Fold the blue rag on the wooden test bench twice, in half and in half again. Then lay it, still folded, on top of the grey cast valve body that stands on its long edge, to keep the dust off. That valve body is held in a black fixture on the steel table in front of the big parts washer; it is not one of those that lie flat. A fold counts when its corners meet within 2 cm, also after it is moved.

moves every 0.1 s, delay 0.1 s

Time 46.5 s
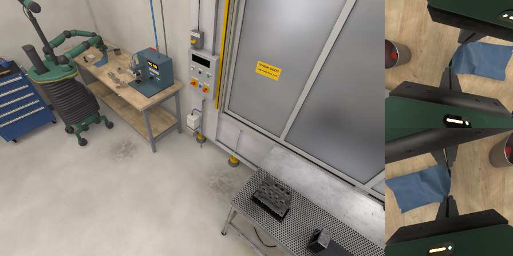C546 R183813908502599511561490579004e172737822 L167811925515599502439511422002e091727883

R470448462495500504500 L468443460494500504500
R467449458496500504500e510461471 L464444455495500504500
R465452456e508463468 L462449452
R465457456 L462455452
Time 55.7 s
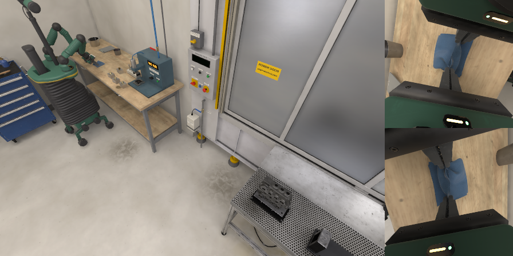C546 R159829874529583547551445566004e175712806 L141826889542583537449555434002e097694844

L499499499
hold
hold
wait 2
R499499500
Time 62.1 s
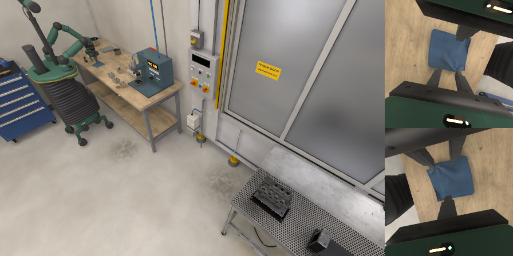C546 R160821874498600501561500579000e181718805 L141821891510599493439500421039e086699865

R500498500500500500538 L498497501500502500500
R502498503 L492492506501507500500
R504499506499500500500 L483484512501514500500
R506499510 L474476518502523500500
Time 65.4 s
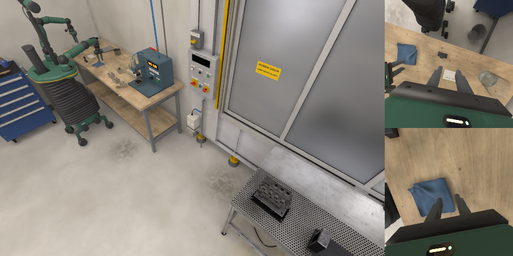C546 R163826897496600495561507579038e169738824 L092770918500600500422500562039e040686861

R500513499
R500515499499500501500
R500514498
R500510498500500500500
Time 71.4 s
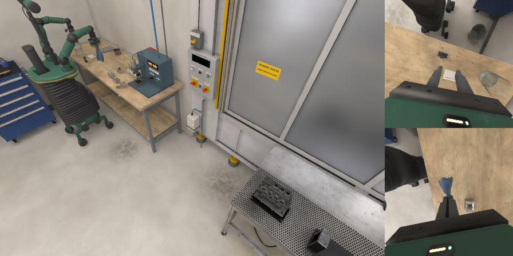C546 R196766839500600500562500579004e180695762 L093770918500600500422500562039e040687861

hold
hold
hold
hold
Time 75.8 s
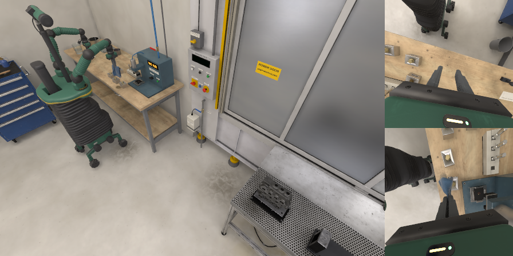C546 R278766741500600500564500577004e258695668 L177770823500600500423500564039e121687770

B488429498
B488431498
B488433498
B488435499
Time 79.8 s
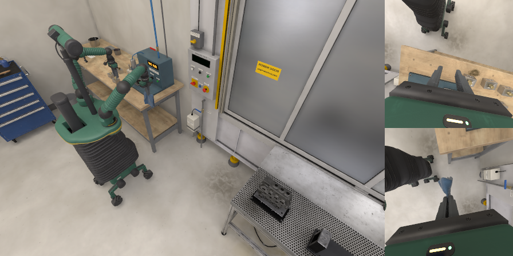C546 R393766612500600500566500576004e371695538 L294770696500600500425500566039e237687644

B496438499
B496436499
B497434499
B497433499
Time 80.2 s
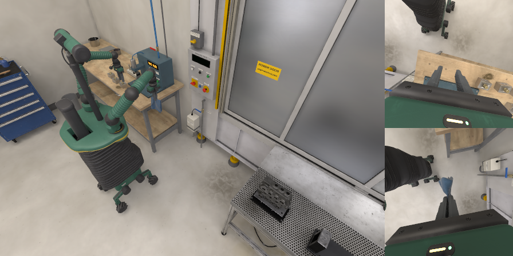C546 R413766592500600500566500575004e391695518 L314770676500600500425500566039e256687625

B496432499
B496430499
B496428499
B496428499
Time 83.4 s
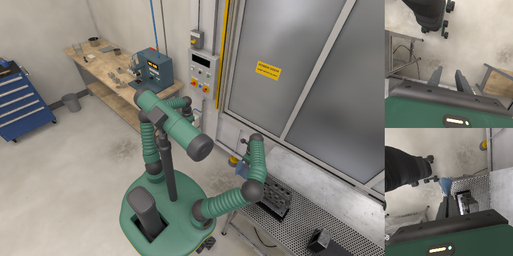C546 R583766419500600500567500574004e559695345 L486769505500600500426500568039e427687455

B498461499
B498464499
B498467500
B499471500
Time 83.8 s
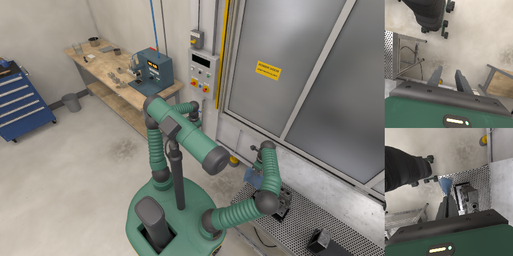C546 R594766406500600500568500574004e571695333 L497769493500600500427500568039e439687442

B499474499
B499477499
B498480500
B499483500
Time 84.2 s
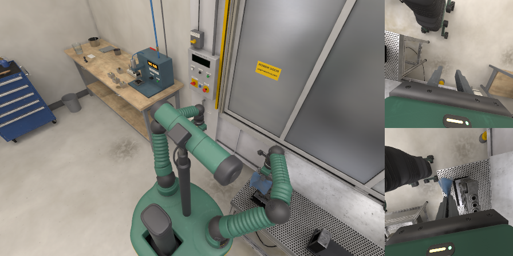C546 R602766398500600500568500574004e579695324 L505769485500600500427500568039e448687434

B499487500
B500490500
B500494500
B500497500
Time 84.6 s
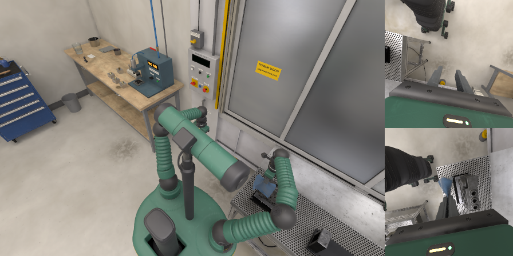C546 R606766394500600500568500574004e583695320 L509769481500600500427500568039e452687429

hold
hold
hold
hold
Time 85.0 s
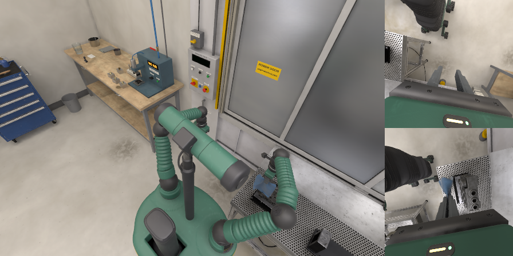C546 R606766394500600500568500574004e584695319 L509770481500600500427500568039e452687429

hold
R513498504501500499500
R529498510502500498500
R545499517503501497500
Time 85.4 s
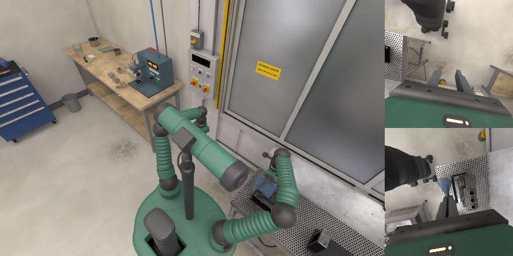C546 R609766396500600501568499574004e585695320 L509769481500600500427500568039e453687429

R557499521503501496500
R562500523504501496500
R563502524504500495500e519533538
R560505523504500495500e515536542
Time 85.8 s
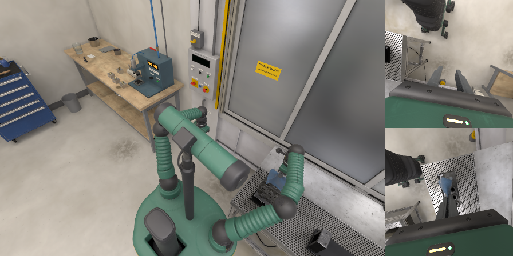C546 R633766406503600505568494573004e592704331 L509770481500600500427500568039e453687429

R555508521504501495500e509536548
R541510516503501495500e503529539
R524513511
R512519505501500497500
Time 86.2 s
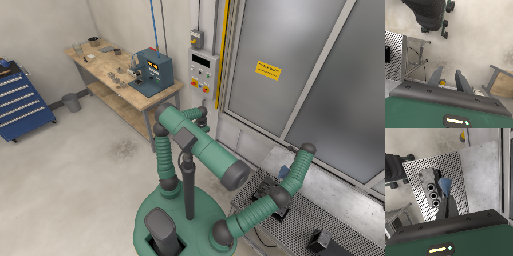C546 R653771414508599509568488572004e596719350 L509770481500600500427500568039e452687428

R504526501
R496527495
R490525489
R484519483502500499500
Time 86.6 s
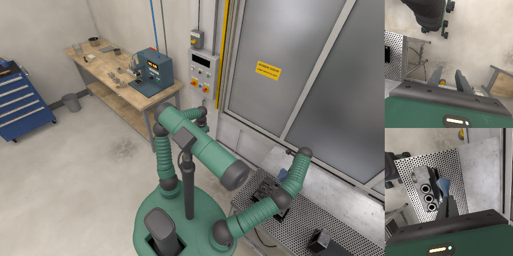C546 R654782414510599510568486572004e598722348 L509770481500600500427500568039e452687428

R480512479503500498500e503485455
R476507476504500497500
R474504475505500496500
R474506475506500495500
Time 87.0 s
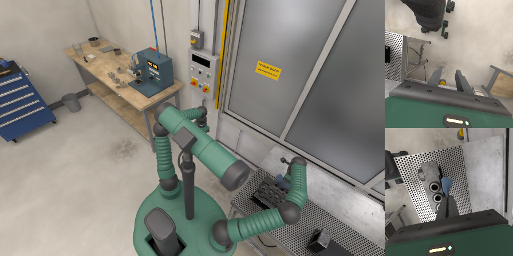C546 R646788406514598514567480571004e600715329 L509770481500600500427500568039e452687429

R474509476507500494500
R476514477507499494500e485485465
R479517480506499494500e486489471
R483518484506500495500
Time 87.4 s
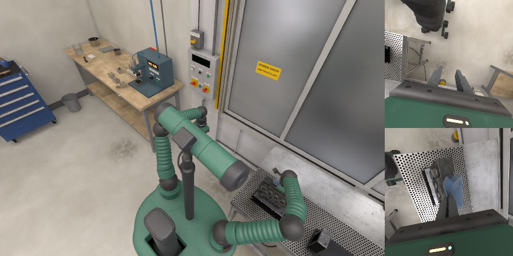C546 R636793395523594524565467569004e593705312 L509770481500600500427500568039e453687429

R486518487505500496500
R491514491504500497500
R494510495502500498500
R496505497501500499500
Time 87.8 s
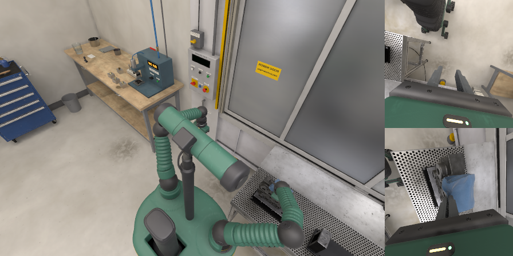C546 R632800391529591530563458566004e588701305 L509770481500600500427500568039e453687429

hold
hold
hold
L513500496498500498500e500509514
L530502493496500495500e504516524
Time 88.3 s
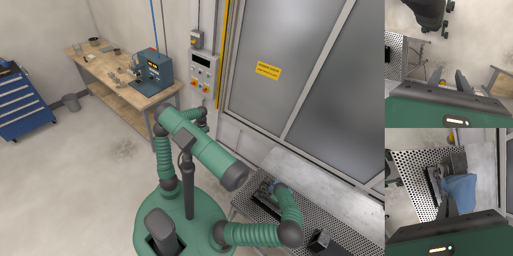C546 R631801390529591531563458566004e588701305 L509770481500600500427500568039e453687429

L548504491493500493500
L560506489491500491500
L566508486491500490500
L567509484491500489500
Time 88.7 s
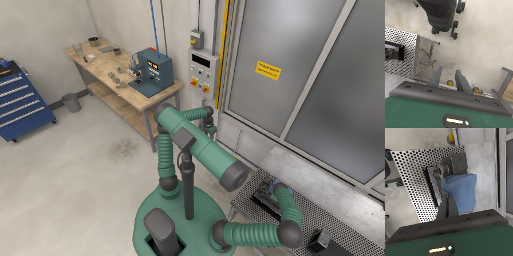C546 R631801390529591531563458566004e588701305 L528772478509599490427513567039e458695440

L566509483491500489500
L565511484491500489500
L564513483491500489500
L564514483491500489500
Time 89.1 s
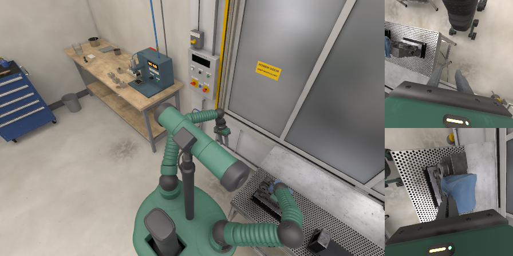C546 R631801390529591531563458566004e588701305 L556776472523595477431532564039e472707450

L563516482491500489500
L562517482491500489500
L561519481491499489500
L560521480491499489500
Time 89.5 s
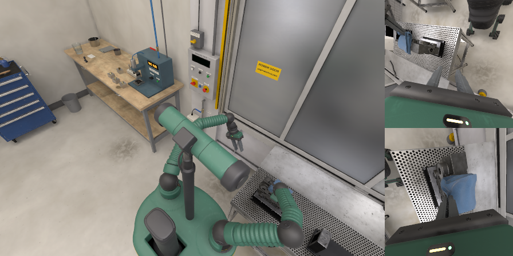C546 R631801390529591531563458566004e588701305 L583784466536586464437550559039e489722453

L558522480491499489500
L554521482492500489500
L540517486494500491500
L525512490496499494500e539536465
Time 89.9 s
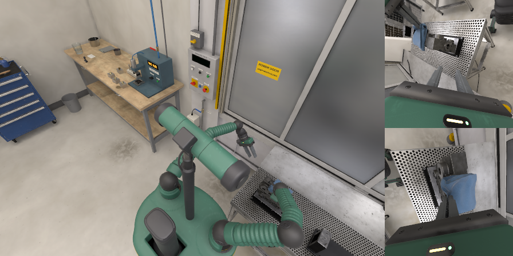C546 R631801390529591531563458566004e588701305 L608793458547575453445566551039e509741447

L510504495e525522474
Le511509488
L497498500
hold
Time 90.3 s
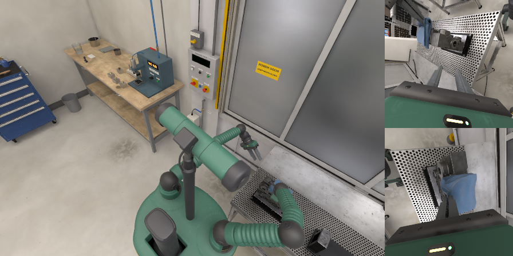C546 R632801390529591531563458566004e588701305 L615797455551571451448571548039e520751438

hold
hold
L497498499
hold
L496498500
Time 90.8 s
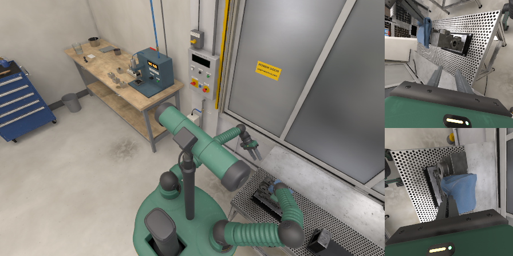C546 R631801390529591531563458566004e588700305 L615797456551571451448571549039e520751438

hold
R499498500
hold
R498498500500500500525
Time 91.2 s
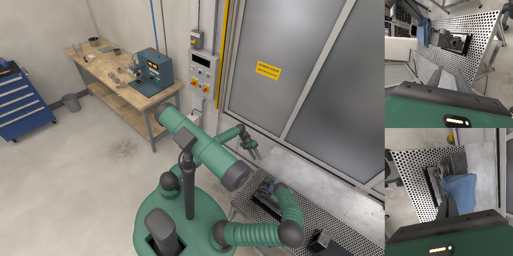C546 R631801390529591531563458566004e588700305 L615797456551571451448571549039e520751438

R498497500
R498496499
R498496499
R497494499
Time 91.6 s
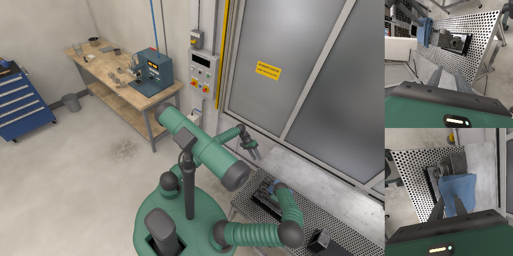C546 R631801390529591531563458566029e588700305 L615797456551571451448571549039e520751438

R496491497
R493484494
R490474492
R488465489e481490483
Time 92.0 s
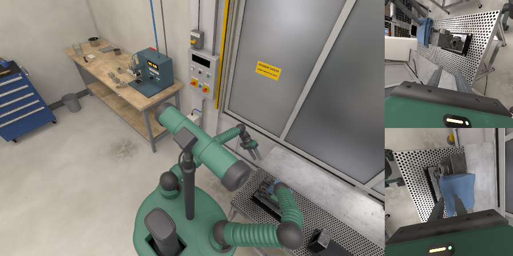C546 R630797389529591531563458566029e585698303 L615797456551571451448571548039e520751438

R485458486e478491479
R485457486e478492479
R486461487e480494482
R489469490e486497486
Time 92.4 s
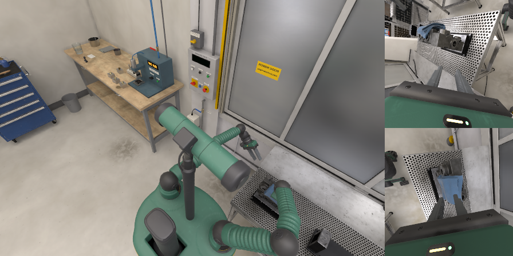C546 R625781384529591531563458566029e575693295 L615797456551571451449571548039e520751438

R492478494
R495486497
hold
hold
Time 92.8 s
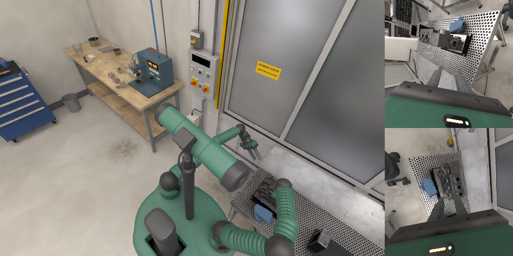C546 R622772380529591531562458566029e570692290 L615797456551571451449571548039e520751438

hold
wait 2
R497498500
hold
hold
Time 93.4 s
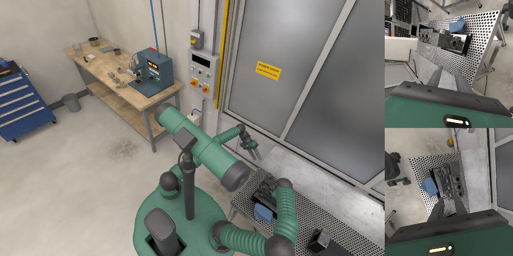C546 R622772380529591531563458566029e570692290 L615797456551571451448571549039e520751438

hold
L495499498e482491520
L490501494499500499500e463481536
L486499492499500498500e461482534
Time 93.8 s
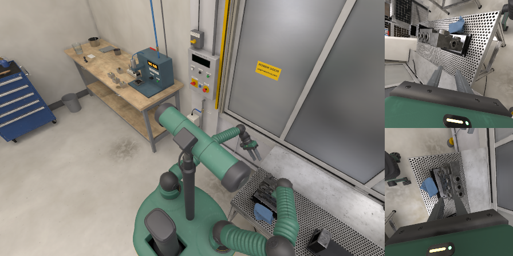C546 R622772380529591531563458566029e570692290 L614797455551571451449571548039e517749441

L483501492499500498500e470491525
R498498500 L485500491499500498500e477494518
L480504486498500498500
L469510477496500497500
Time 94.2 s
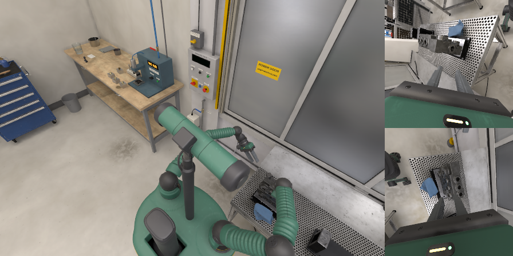C546 R622772381529591531563458566029e570692290 L609798451553569450450573547039e502743453

L458516471495500496500e446505527
L452521466494500495500e441520525
L451525462494501494500e442535520
Re501501501 L453531461493501493500e446545513
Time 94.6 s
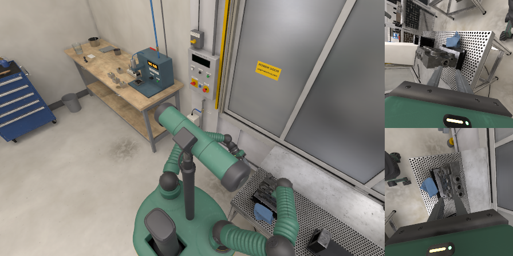C546 R622772380529591531563458566029e571692290 L592807438557562446455579542039e480744463

L457536461493500493500e451549505
L462542461493500494500e458554498
L467545461494501494500e465564489
L476550464494501494500e473569481
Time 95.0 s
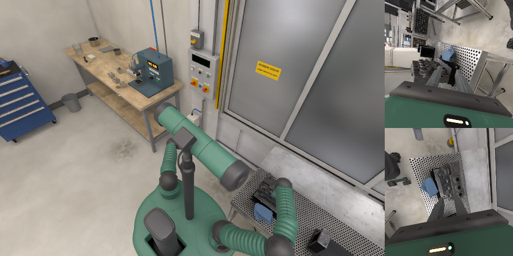C546 R622772381529591531563458566029e571692290 L575823422563551441463586535039e459764465

L486550469494501495500e482569473
L494541477496501497500e492554475
L500527486498500498500e498536480
L501513494499500499500
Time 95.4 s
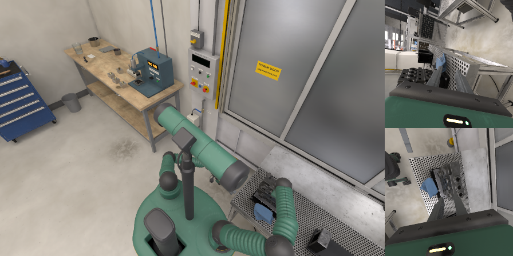C546 R622772381529591531563458566029e571692290 L571842410566541437470591529039e450791455

hold
hold
hold
hold
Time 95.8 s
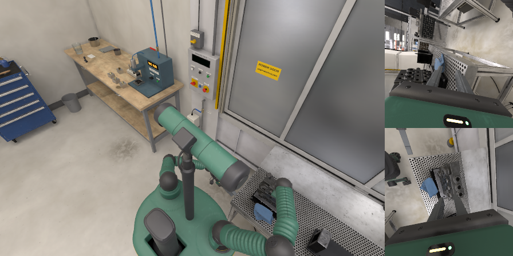C546 R622772381529591531563458566029e571692290 L571844409566541437471591528039e450796452

hold
L500499500
hold
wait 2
L500497501493495507487
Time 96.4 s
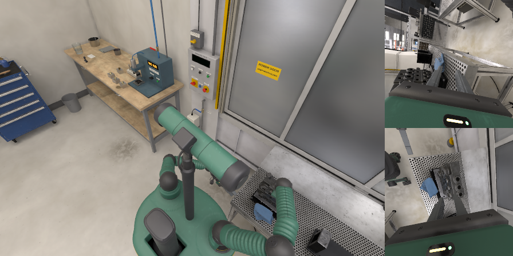C546 R622772381529591531563458566029e571692290 L571845409566541437470591528039e451796453

L502496501485490516500
L504495502477485524500
L506494503471481530500
L509493503468479533500
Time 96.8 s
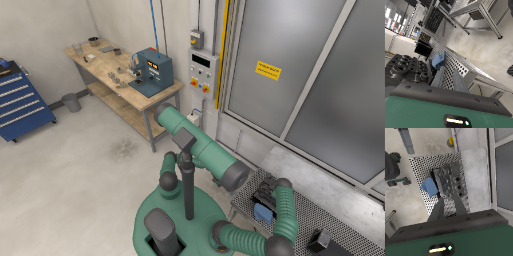C546 R622772381529591531563458566029e571692290 L573843410566542438445584498026e453792455

L511493501468479533500
L513493499468478533500
L515493498468478533500
L517495496468478533500
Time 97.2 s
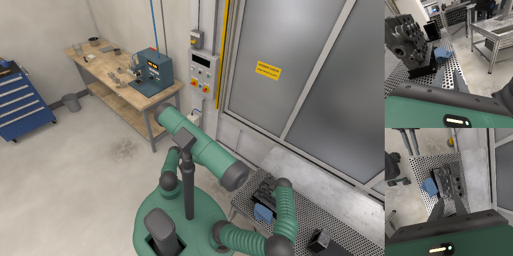C546 R622772381529591531563458566029e571692290 L578841411566543438425536445026e461782461

L519495494468478533500
L521496492468477533500
L523497490469477533500
L524498488469477533500
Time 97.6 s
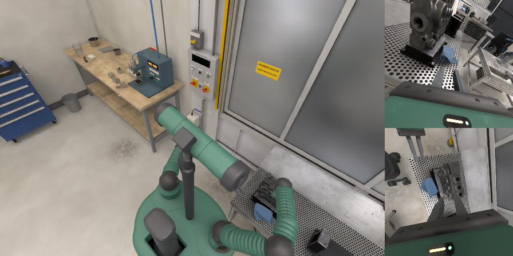C546 R622772381529591531563458566029e571692290 L587840408565544438446470421026e473773462

L524500487468477533500
L524502486468477533500
L523503485469477532500
L521504485472478530500
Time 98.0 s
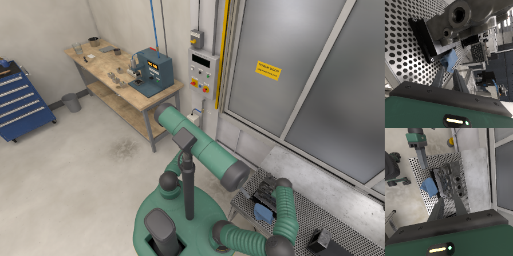C546 R622772381529591531563458566029e571692290 L598841403564546438498421439026e488767459

L518506485476481525500
L513505488486488515500
L507503492
L503500496
